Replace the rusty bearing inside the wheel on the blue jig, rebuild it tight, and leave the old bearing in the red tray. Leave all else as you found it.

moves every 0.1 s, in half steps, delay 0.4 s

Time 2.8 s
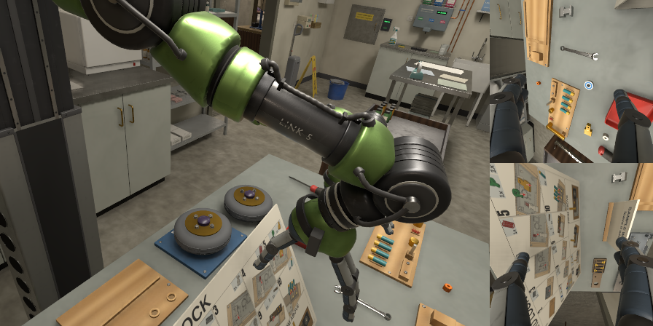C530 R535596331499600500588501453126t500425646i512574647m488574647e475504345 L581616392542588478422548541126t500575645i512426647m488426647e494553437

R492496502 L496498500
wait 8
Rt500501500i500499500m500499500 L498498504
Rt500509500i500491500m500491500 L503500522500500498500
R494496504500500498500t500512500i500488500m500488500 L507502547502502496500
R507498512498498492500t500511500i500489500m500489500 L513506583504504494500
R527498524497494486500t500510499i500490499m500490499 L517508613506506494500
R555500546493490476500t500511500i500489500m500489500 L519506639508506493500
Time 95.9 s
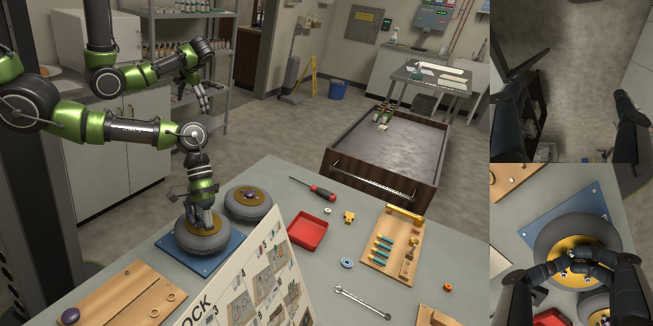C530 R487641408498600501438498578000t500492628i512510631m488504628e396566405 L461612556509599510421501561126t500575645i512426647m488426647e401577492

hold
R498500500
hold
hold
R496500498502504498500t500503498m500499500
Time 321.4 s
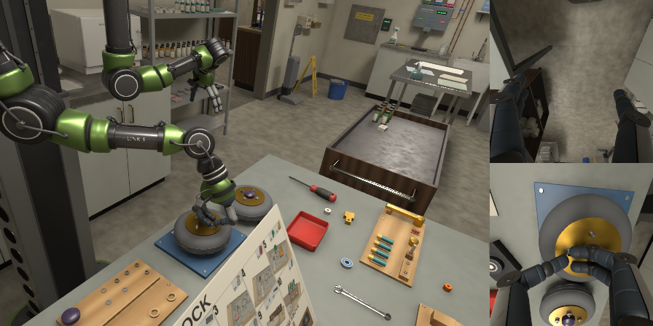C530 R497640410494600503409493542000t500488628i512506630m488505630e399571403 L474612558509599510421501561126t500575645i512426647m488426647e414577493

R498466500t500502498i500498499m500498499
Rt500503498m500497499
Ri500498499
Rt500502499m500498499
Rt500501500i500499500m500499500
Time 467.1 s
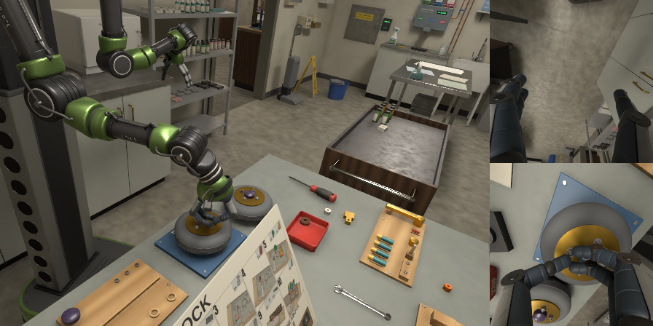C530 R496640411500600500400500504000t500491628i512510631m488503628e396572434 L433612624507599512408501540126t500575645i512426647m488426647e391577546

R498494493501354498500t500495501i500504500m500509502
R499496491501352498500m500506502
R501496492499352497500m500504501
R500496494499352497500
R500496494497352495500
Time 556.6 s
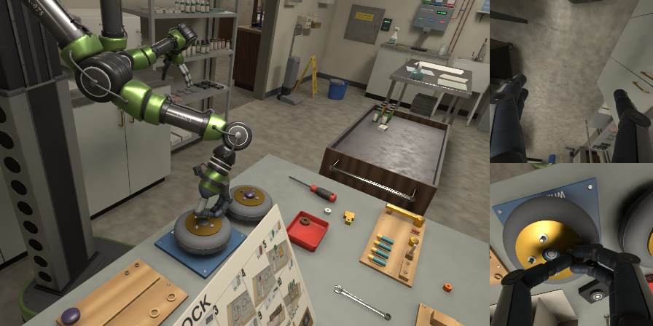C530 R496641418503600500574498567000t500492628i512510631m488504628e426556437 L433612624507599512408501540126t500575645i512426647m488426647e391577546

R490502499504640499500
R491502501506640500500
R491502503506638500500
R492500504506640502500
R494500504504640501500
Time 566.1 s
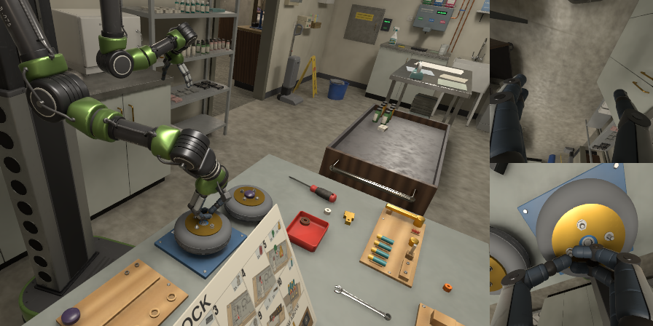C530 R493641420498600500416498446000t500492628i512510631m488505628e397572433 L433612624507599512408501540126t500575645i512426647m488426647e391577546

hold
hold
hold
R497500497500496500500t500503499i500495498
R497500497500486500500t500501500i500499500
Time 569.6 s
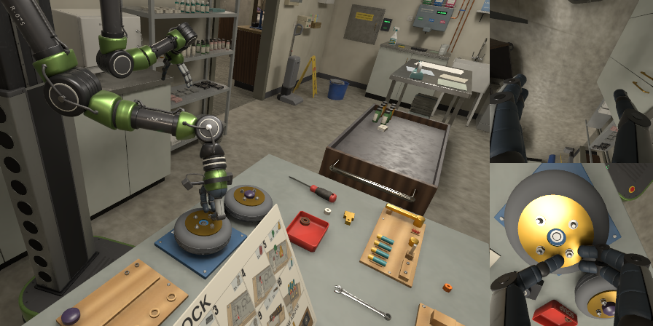C530 R495641420499600501454499589018t500482630i512517630m488516630e404570440 L433612624507599512408501540126t500575645i512426647m488426647e391577546

Rt500504500i500496500m500496500
Rt500505500i500495500
Rt500505500m500496500
Rt500505500i500495500m500495500
Rt500505500i500495500
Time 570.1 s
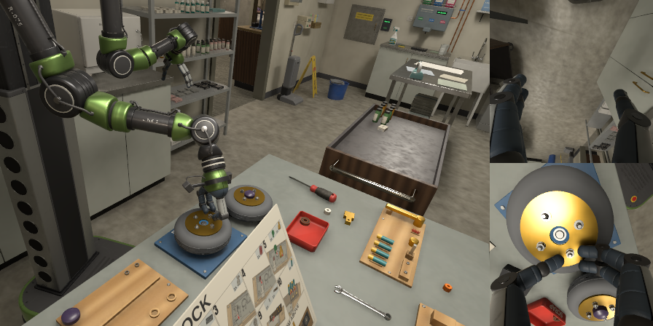C530 R495642420500600500447500585018t500482630i512517630m488516630e401571440 L433612624506599512408501540126t500575645i512426647m488426647e391577546

Rt500505500i500495500m500495500
Rt500500499i500495500m500495500
Rt500499499i500500499m500495500
Rt500503498i500498498m500500499
Rt500509496i500496497m500498498
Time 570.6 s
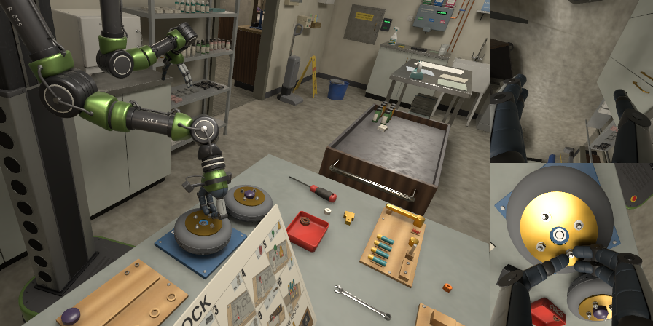C530 R495642420500600500447500585004t500489630i512510631m488510630e401571440 L433612624507599512408501540126t500575645i512426647m488426647e391577546

Rt500510495i500494497m500497497
Rt500507496m500497498
R498500499500508500500i500492496
R499500497502548501500t500506497
R499500496503596499500i500491495m500498499
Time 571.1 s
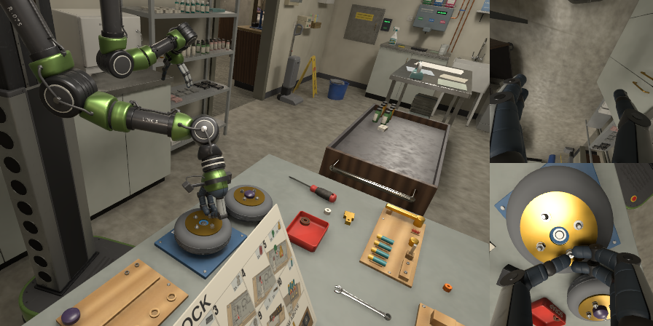C530 R495642420500600500447500585000t500492628i512510631m488506629e401571440 L433612624507599512408501540126t500575645i512426647m488426647e391577546

R500500494501632498500t500507496i500490495
R500500494500646500500
R499500491500648500500t500508496i500489494m500498499
R495500490500650500500
R492500491500650500500t500509495i500488493m500497499
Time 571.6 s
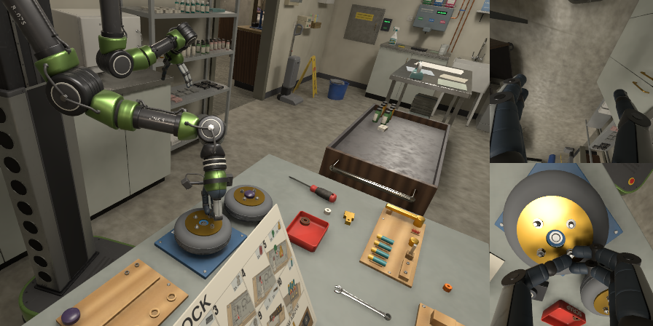C530 R496642420500600501478499597000t500492628i512510631m488503628e405569440 L433612624507599512408501540126t500575645i512426647m488426647e391577546

R490500493503650499500
R490500493503650499500
R489500494504650499500
R490500497504650499500i500487492
R490500499506650500500
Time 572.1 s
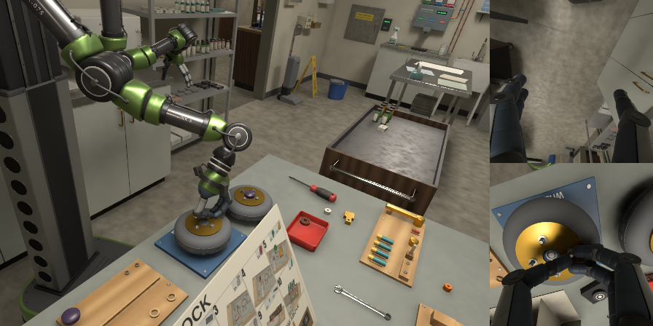C530 R496642418503600500576498564000t500492628i512510631m488502627e425557437 L433612624507599512408501540126t500575645i512426647m488426647e391577546

R489500501506650500500
R489500501506650500500
R491500503506650502500
R492500504506650502500
R494500506504650501500
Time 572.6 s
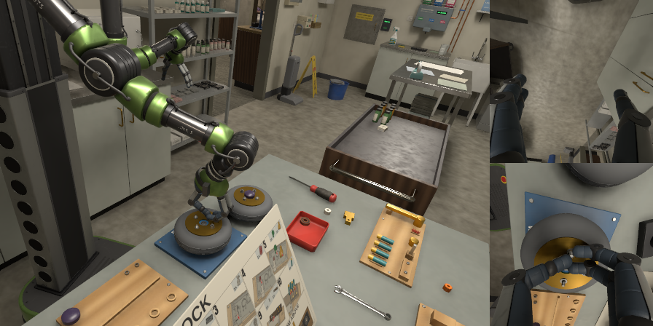C530 R494642418503600498592497461000t500492628i512510631m488501627e432550429 L433612624507599512408501540126t500575645i512426647m488426647e390577546

R496500507503650499500
R496500507503650499500
R498500506503652497500
R499500504501652496500t500509495i500486491m500498498
R501500504501650496500
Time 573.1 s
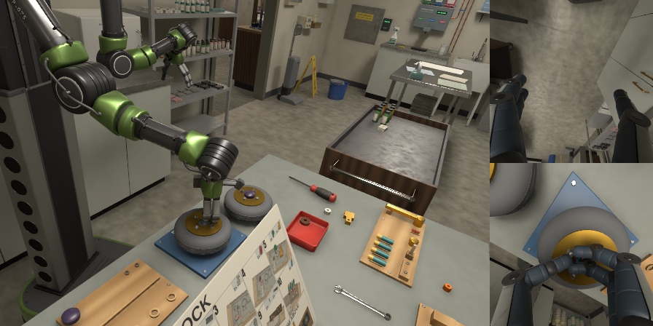C530 R493642419499600498507498400000t500492628i512510631m488501627e417562426 L433612624507599512408501540126t500575645i512426647m488426647e391577546

R501500504499640496500
R501500503499630496500
R501500503499602496500
R502500501499562496500
hold
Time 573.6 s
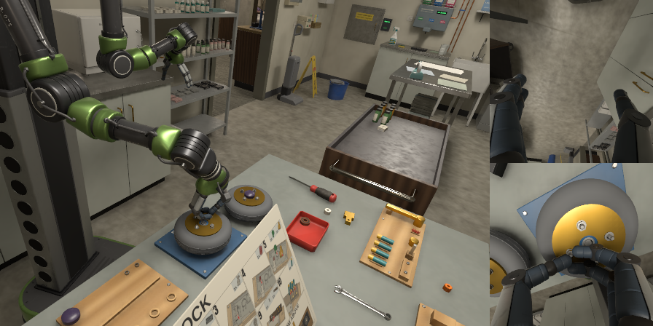C530 R493642420498600500414498448000t500492629i512510631m488501627e398572432 L433612624506599512408501540126t500575645i512426647m488426647e391577546

hold
hold
hold
R496500499t500505498i500493496m500499500
R496498499500498500500t500499500i500499500m500499500
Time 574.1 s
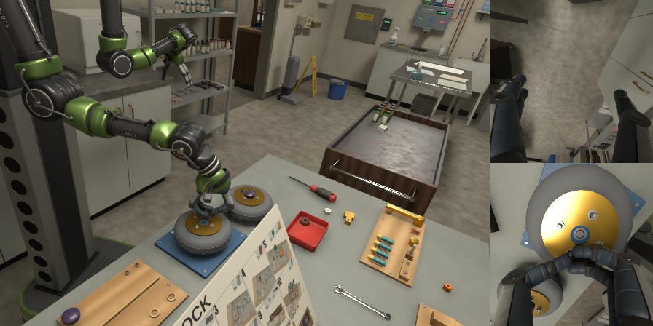C530 R494642420499600501400499501000t500492629i512510631m488501627e393574436 L433612624507599512408501540126t500575645i512426647m488426647e391577546

R496494499500490500500t500498500i500502500m500502500
R496490499500478500500t500497500i500503500m500503500
R494488498500444500500t500496500i500505500m500505500
R492490498500412500500t500492500i500508500m500512501
R493494496500388500500i500505499m500512502
R496500494501378498500m500510502
R500506494501376498500i500501500m500505502
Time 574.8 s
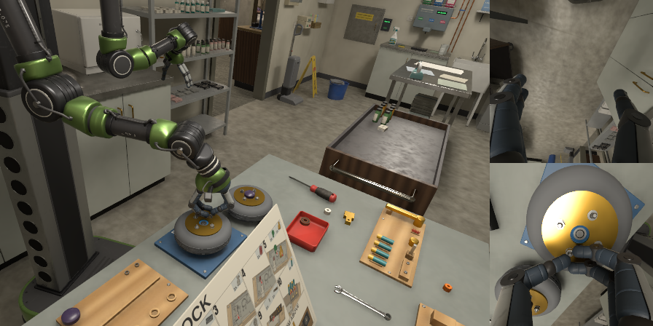C530 R494641420499600500400499496000t500490629i512511631m488503627e392574436 L433612624507599512408501540126t500575645i512426647m488426647e391577546

R499510496503382499500
R499508496503416499500m500501501
hold
hold
hold
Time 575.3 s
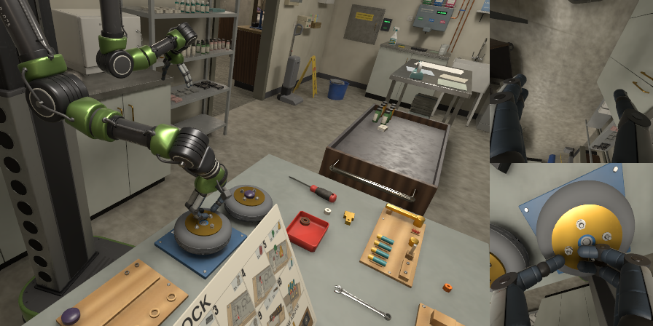C530 R493641420499600499430499428016t500482629i512517630m488515629e399571432 L433612624507599512408501540126t500575645i512426647m488426647e391577546

hold
hold
R497496497500460500500
R497492495498420499500
R500492494499388497500
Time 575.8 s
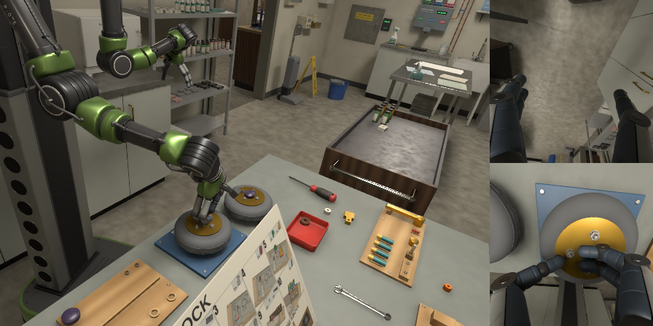C530 R493642419500600500461500408017t500482629i512517631m488516630e405568429 L433612624507599512408501540126t500575645i512426647m488426647e391577546

R500494494499380497500
R500496494500378500500
R501496496500384500500
R501500498500418500500
R497504501500456500500
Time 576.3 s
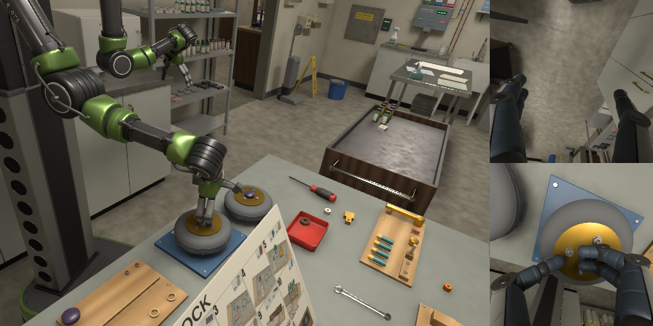C530 R493641419500600499496499400017t500482629i512517631m488516630e412565427 L433612624507599512408501540126t500575645i512426647m488426647e391577546

hold
Rm500501501
R498502499
Rm500502501
hold
